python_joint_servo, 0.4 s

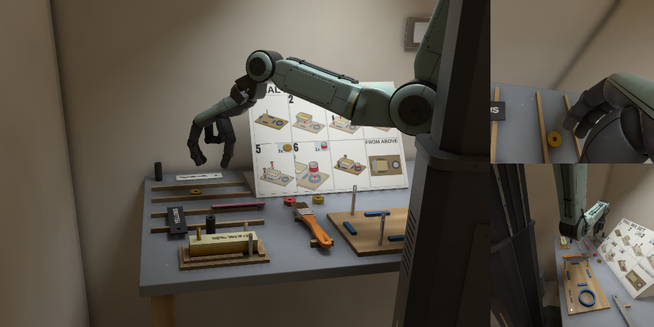R joints -65 7 97 7 -68 -8, 274 514 108, -4 1 -100, 30 95 0, 45, tips 19 24 148, 31 88 150, 8 88 150, -13 48 80. Torso joints 824. Base. Camera -764 297 472, 93 12 -33, 13 -99 1
arm.servo_j([-1.129, 0.129, 1.687, 0.122, -1.181, -0.134])
arm.gripper.move(0.045)
arm.move_thumb(0.019, 0.024, 0.148)
arm.move_index(0.031, 0.088, 0.150)
arm.move_middle(0.008, 0.088, 0.150)
arm.move_ring(-0.013, 0.048, 0.080)
torso.move(0.824)
base.move(0.000, 0.000, 0.000)

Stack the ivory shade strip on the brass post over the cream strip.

arm.servo_j([-1.154, 0.204, 1.587, -0.207, -1.180, 0.392])
arm.move_index(0.031, 0.087, 0.150)
arm.move_ring(-0.013, 0.048, 0.079)
